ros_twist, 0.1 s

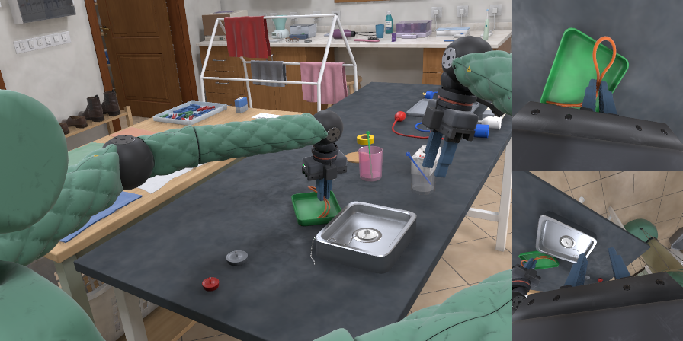R 806 -351 242, -14 22 -97, -84 -54 0, 40. L 1026 -44 40, 13 12 -99, 68 -74 0, 8. Camera -144 -438 646, 82 42 -39, 41 -91 -10

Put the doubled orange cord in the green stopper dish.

right_twist: {linear: {x: -0.003, y: 0.002, z: 0.004}, angular: {x: 0.00, y: 0.00, z: 0.00}}
right_gripper: {position: 0.040}
left_twist: {linear: {x: -0.052, y: -0.011, z: 0.000}, angular: {x: -0.05, y: 0.14, z: -0.66}}
left_gripper: {position: 0.005}
